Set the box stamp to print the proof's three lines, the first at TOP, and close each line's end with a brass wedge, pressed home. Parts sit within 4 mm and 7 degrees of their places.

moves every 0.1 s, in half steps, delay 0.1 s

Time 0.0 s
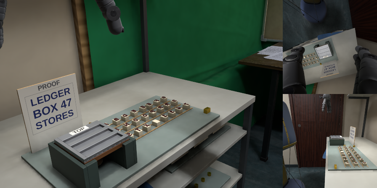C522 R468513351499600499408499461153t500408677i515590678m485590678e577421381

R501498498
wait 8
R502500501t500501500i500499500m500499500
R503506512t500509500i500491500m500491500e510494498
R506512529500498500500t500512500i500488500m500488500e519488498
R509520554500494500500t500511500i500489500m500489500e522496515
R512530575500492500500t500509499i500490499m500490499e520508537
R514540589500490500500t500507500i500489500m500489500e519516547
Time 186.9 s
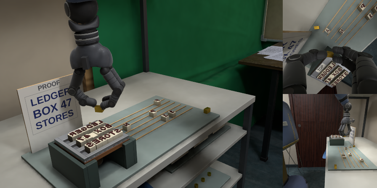C522 R466573416506600503598495481013t500481659i515515659m485518661e566449424

R463464430505532487500
R463476425503532486500e420490438
R463486421503532486500e415482422
R458498418503532486500e413492421
R459512421500528487500e418500425
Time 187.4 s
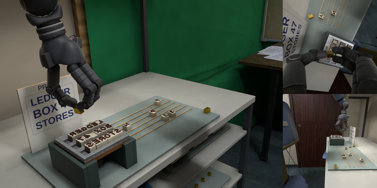C522 R456567395521598502585483450013t500481659i515515659m485518661e543444404

R473534442500522488500e433516452
R484546466501516494500
R494544485499508497500
R500530496
hold
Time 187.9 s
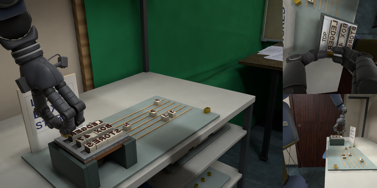C522 R452576387527596499577478440013t500481659i515515659m485518661e532448398

R502502496i500499500m500495498
hold
R499498497
hold
hold
R503502499507504504500
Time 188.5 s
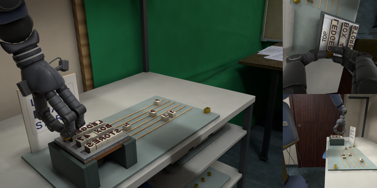C522 R452577386527596499577478440013t500481659i515514659m485518661e532450399

R504508500511506506500
R504506502509502505500
R500504500
R499502497504500505500
R501502498509500509500
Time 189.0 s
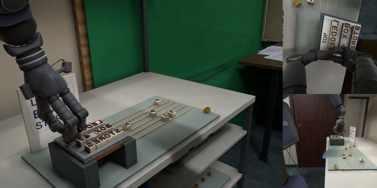C522 R452579387523597504576485437012t500481659i515514659m485518661e533449400

R504502497516500516500
R503502495519500519500
R503502495513500514500
hold
hold
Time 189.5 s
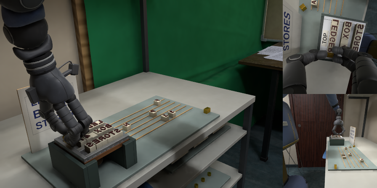C522 R453580387512598515577500437012t500482659i515514659m485518661e538447402

hold
hold
hold
R499498497t500501499m500497499
R500498496t500501500m500499500
Rt500499500i500502500m500501500
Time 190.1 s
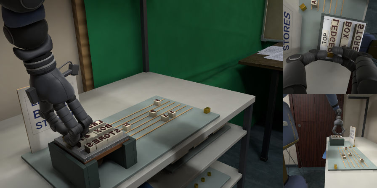C522 R453580387512598515577500437012t500481659i515514659m485518661e538447402

R501496498t500497500i500503500m500503500
R504484500i500503500
R511472504i500504500m500501500
R534472521499502502500i500503501e537482516
R559482539m500499499
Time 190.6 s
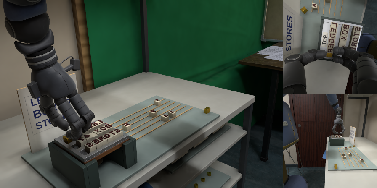C522 R456576389512598515577500436018t500479659i515518659m485521661e543444404

R579492552498504504500
R587498559498504504500
R592504561496504503500i500501500e593500560
R590506561496506503500e593502555
R588506560496506503500e596508554
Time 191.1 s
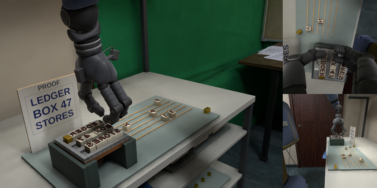C522 R479576405508599512574502433019t500478659i515519660m485520660e567442419

R588506560496506503500e599512552
R590510561496506503500e601516548
R588510560496506503500e603518545
R588510560496508503500e605520541
R588512560495508504500e605522537
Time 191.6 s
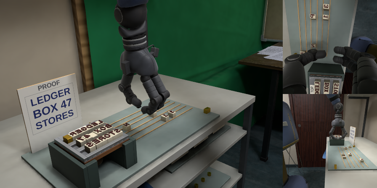C522 R500579420506600508571502430019t500478659i515520660m485520660e590445429

R588514560495506504500
R590512560496506503500
R588514560496506503500e604530523
R588514560496506503500e602530517
R589516558498506504500e602534514
